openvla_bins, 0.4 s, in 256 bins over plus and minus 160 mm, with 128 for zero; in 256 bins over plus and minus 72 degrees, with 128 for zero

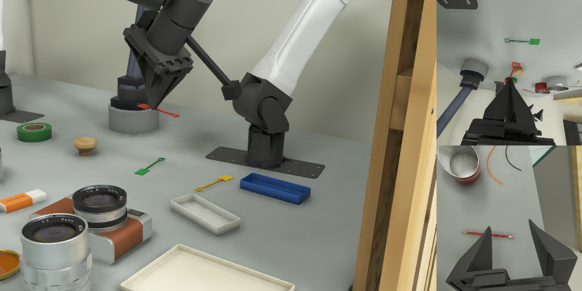R -607 -110 869, 1 100 -8, -56 -6 -83, 75. L -103 -69 872, -52 62 59, -57 26 -78, 1. Camera 1218, 4 -94 -33

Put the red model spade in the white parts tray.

128 128 128 128 128 128 255 114 133 85 132 68 108 0
